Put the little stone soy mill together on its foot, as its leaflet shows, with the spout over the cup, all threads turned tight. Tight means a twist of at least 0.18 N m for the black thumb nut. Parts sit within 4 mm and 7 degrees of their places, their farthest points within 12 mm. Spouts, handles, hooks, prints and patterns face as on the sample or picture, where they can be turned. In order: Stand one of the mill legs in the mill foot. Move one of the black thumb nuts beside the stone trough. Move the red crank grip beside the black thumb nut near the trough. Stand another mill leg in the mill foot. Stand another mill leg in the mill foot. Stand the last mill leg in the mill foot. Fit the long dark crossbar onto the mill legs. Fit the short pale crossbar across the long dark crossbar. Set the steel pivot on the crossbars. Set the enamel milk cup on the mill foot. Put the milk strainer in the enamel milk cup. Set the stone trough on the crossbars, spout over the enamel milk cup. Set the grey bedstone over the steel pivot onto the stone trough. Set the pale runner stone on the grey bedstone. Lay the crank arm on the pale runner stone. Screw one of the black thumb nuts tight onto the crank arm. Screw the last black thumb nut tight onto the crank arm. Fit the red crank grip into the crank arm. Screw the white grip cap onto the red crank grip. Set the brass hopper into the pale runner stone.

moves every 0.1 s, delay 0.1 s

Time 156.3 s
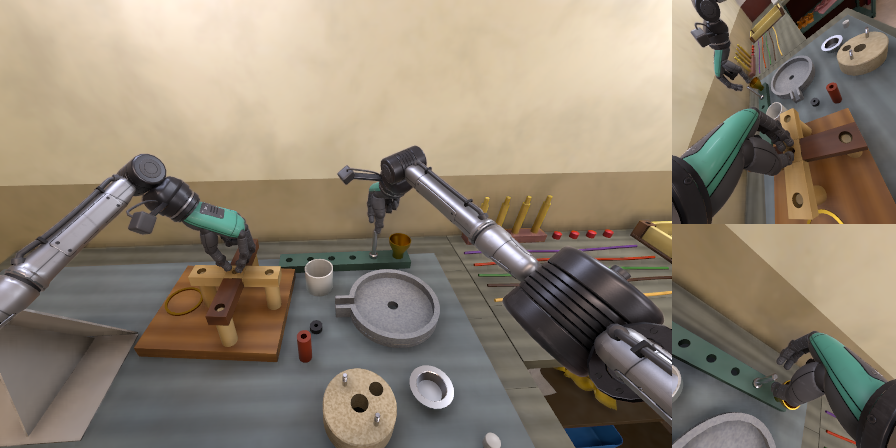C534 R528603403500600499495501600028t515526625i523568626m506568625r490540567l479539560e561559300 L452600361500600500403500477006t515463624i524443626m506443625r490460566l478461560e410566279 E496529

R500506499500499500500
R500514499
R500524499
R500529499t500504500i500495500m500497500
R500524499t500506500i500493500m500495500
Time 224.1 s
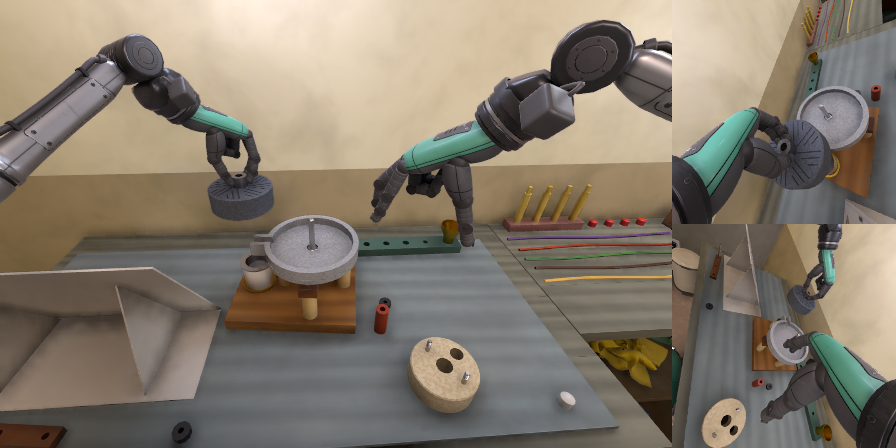C534 R530555332500600499415500552096t516488623i524606624m507606626r490540566l479539559e613534274 L458561375500600500428500431017t515466624i524434625m505436625r490457556l478458551e410543287 E496529

B495458500
B496462500
B496467500
B496472500
B497477500
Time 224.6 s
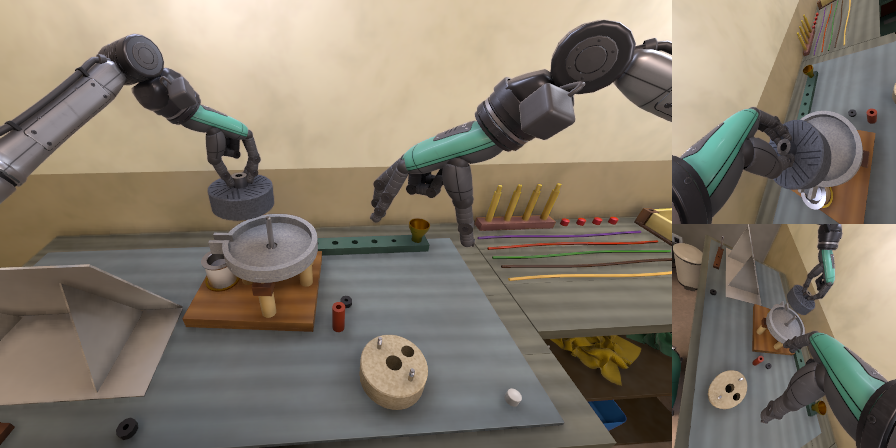C534 R530555332500600499415500552096t516488623i524606624m507606626r490540566l479539559e614534274 L458561375500600500428500431017t515466624i524434625m505436625r490457556l478458551e411543287 E496529

B498483500
B499489500
B499494500
hold
Lt502469485i497519493
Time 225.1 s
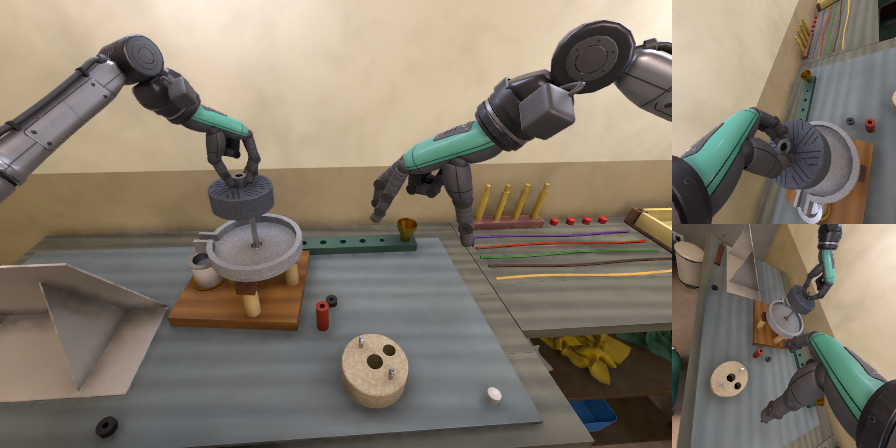C534 R530555332500600499415500552096t516488623i524606624m507606626r490540566l479539559e615534274 L458561375500600500428500431017t515466624i524434625m505436625r490457556l478458551e412543286 E496529

hold
hold
hold
L504501501
L505507502501500499500
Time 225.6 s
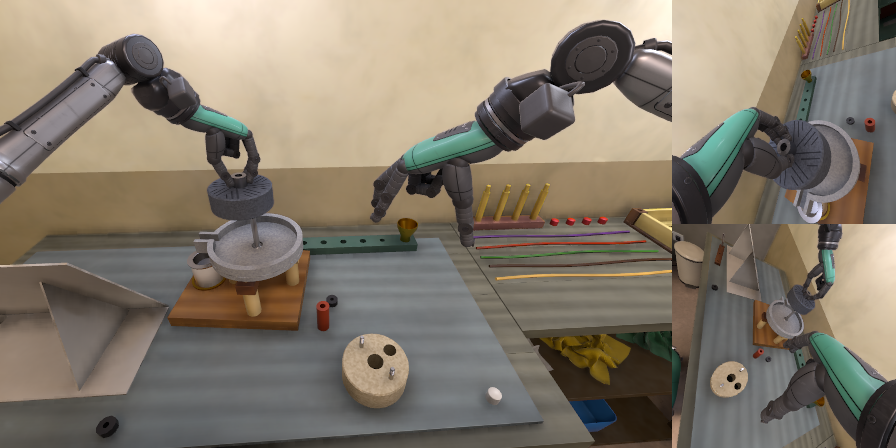C534 R530555332500600499415500552096t516488623i524606624m507606626r490540566l479539559e616534274 L458561375500600500428500431017t514467624i524434625m505436625r490457556l478458551e413543287 E496529

L506510503502500499500
L505507502502500499500
L504502500
hold
hold
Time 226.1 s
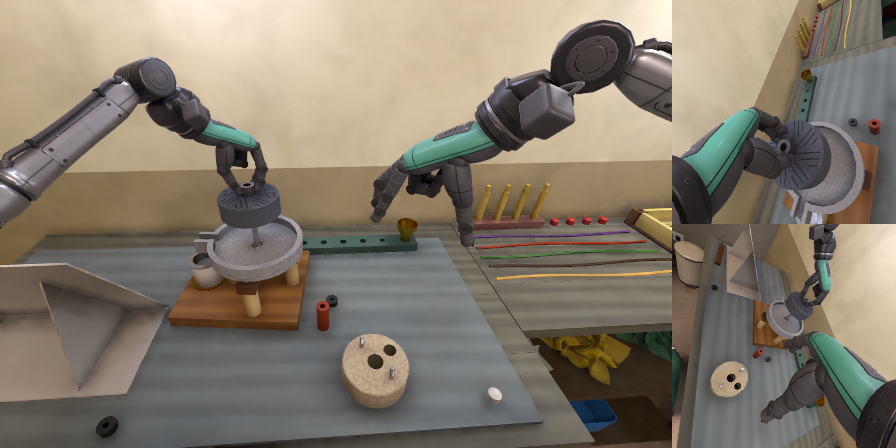C534 R530555332500600499415500552096t516488623i524606624m507606626r490540566l479539559e616534274 L460567377501600502427502431017t514467624i524435625m505436625r490457556l478458551e414546287 E496529

hold
hold
hold
L500495499
hold
hold
